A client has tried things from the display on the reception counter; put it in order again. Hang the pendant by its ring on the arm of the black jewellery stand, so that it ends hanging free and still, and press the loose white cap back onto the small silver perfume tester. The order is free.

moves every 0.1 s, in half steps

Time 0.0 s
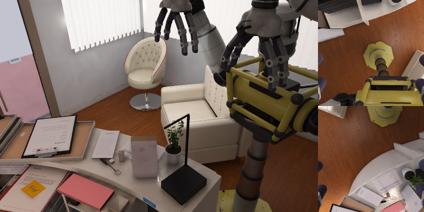C532 R517590543500600500553500415202t529383735i529616735m471616735r471384735e548563642 L587596469500600500447500585202t529617735i529383735m471383735r471617735e688559432

hold
R500494500 L500494500e474516462
R500480500e500480500 L501482502e431536411
R499464496e500466500 L499466496e425526411
R499456498e499458498 L498456494e454494455
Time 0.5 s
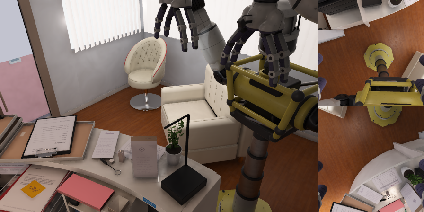C532 R517584543500600500553500415202t529383735i529616735m471616735r471384735e548559642 L586590468499600499446500584202t529617735i529383735m471383735r471617735e679563420

R501456504e499458498 L502452501e480470487
R501460504e499458502 L502460506e493462498
R500476500e498468507 L498476501e499468498
L497494497
hold
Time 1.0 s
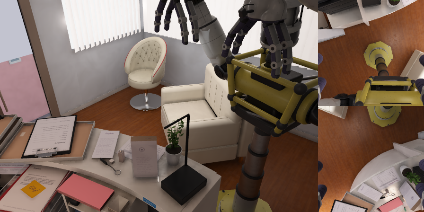C532 R517578543500600500553500415202t529383735i529616735m471616735r471384735e548550642 L587584469500600500447500585202t529617735i529383735m471383735r471617735e677556418

hold
hold
R500498500
hold
hold
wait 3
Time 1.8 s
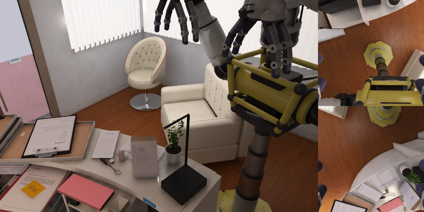C532 R517577543500600500553500415202t529383735i529616735m471616735r471384735e548550642 L587583469500600500447500585202t529617735i529383735m471383735r471617735e677556418

hold
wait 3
R493512490499486502500t500511500i500490500m500490500r500510500 L501500498
R485524477499468504500t500512500i500488500m500488500r500512500 L503500495
R476534465498452507500t500510500i500489500m500489500r500511500 L504500493
R471540456496444507500t500506499i500490499m500490499r500510499 L505500488499500502500
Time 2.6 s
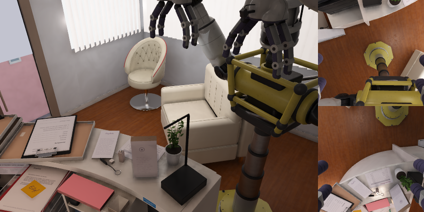C532 R513583538496600498574502433181t529396735i529603735m471603735r471397735e543553641 L587583467500600500447500585202t529617735i529383735m471383735r471617735e677556417

R471544456496438507500t500505500i500489500m500489500r500511500 L509500487
R471544456496438507500t500506500i500489500m500489500r500511500e461526494 L512500484
R470544454494438510500t500507500i500488500m500488500r500512500 L512500482499500502500
R470542454494438510500t500508500i500489500m500489500r500511500 L511500480
R468544455496436509500t500508500i500489500m500489500r500511500 L512500482499500502500
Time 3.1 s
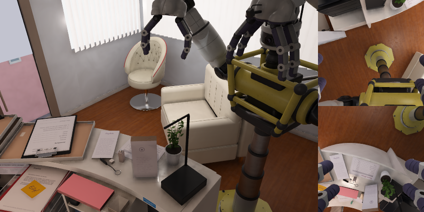C532 R505595525492599492599507488151t529408735i529585735m471585735r471415735e532560637 L590583463497600499447500585202t529617735i529383735m471383735r471617735e681558414

R469544457497440511500t500509500i500488500m500488500r500512500 L510500485
R468544455497440511500t500509500i500488500m500488500r500512500 L510500485498500501500
R470544454498438513500t500509500i500488500m500488500r500512500e465530493 L512500484
R470546454498440513500t500509500i500488500m500488500r500512500e467530493 L512500484499500502500
R471542456498442513500t500510500i500488500m500488500r500512500e467532493 L512500482
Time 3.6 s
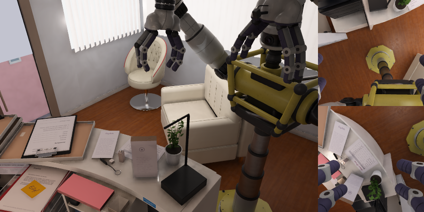C532 R497606514488598486590517539121t529421735i529568735m471568735r471432735e521569633 L593584459496600498447500585202t529617735i529383735m471383735r471617735e685559411

R471544456498440515500t500510500i500488500m500488500r500512500e466534491 L512500482499500502500e519502495
R468544455499440517500t500510500i500488500m500488500r500512500e466532491 L510500483e519500495
R470544454501440518500t500511500i500495500m500495500r500505500 L512500484498500501500
R470544454501440518500t500512500i500495500m500495500r500505500 L512500482499500502500
R470546454501440518500t500512500i500496500m500496500r500504500 L512500482499500502500
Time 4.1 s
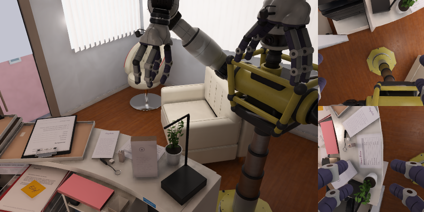C532 R488619500483596479545527585087t529441735i529554735m471554735r471446735e512578629 L596584454493600496447499585202t529617735i529383735m471383735r471617735e690560408

R468544455502440520500t500501500i500499500m500499500r500501500 L512498482
R469546457502440520500t500505499i500490498m500490498r500510498 L510500485498500501500
R470544454502442522500t500505500i500498500m500498500r500502500e478530490 L510502483499500502500e517502495
R470544454502442522500t500505500e480528489 L512500482499500502500
R470542454505442524500i500499500m500499500r500501500 L513498482
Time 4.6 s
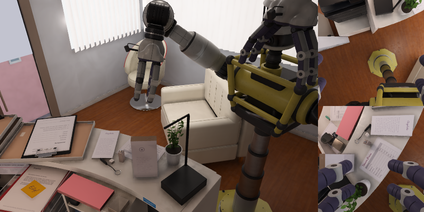C532 R480630488479594472486526596075t529448734i529549735m471549735r471451735e505588624 L599583449492600496447499585202t529617735i529383735m471383735r471617735e694562406

R468544455505442526500t500501500i500502500m500502500r500498500 L512500484499500502500
R468548455505442526500 L510500483
R470548454505442526500 L512500482498500501500
R471544456503444526500t500501500i500501500m500501500r500499500 L512500484499500502500e518502497
R472540460502448522500 L510500485497500503500e522500498
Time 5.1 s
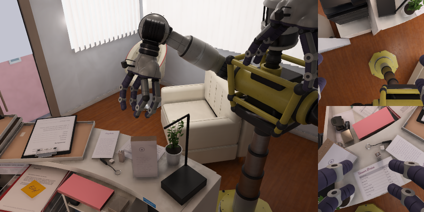C532 R471642475475590465434510574075t529449735i529550734m471550734r471450734e499597618 L602584444490599494447499585202t529617735i529383735m471383735r471617735e698563403

R476532467504456520500 L512500484
R482524474502468516500 L508500485
R488522479501476512500 L507500488498498501500
R490512488498486507500 L504500493
R495506495499492504500 L504500499500500500500
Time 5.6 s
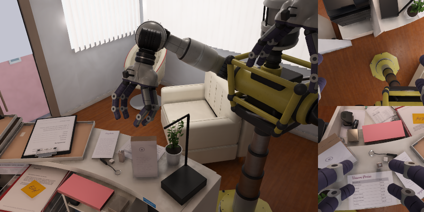C532 R467648470475589461417500555075t529450735i529550734m471550734r471450734e496603616 L604584441488599493446500584202t529617735i529383735m471383735r471617735e701564402

R498502499499496502500 L502500499
hold
hold
hold
R481512499502498499500
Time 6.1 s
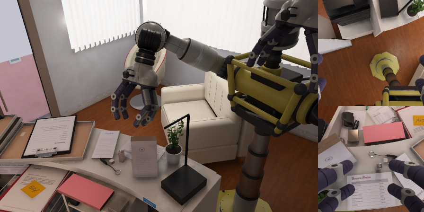C532 R467648469475588460416500554075t529450735i529550734m471550734r471450734e496604616 L604583441489599493447500585202t529617735i529383735m471383735r471617735e702565402

R461528494504496499500
R438546488506492500500e492524479
R424554482506488500500e491530467
R422554474509486502500
R426550465511482503500
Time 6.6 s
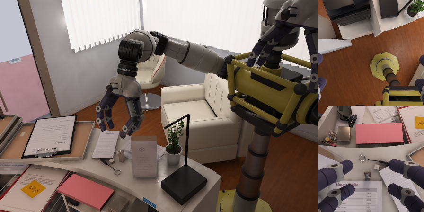C532 R452659466479591464411498546075t529450735i529550734m471550734r471450734e494611608 L604583441489599493447500585202t529617735i529383735m471383735r471617735e702564402

R430548451514480504500
R434546442516478506500
R448546440517478508500
R461548443515480508500
R475552449513484509500
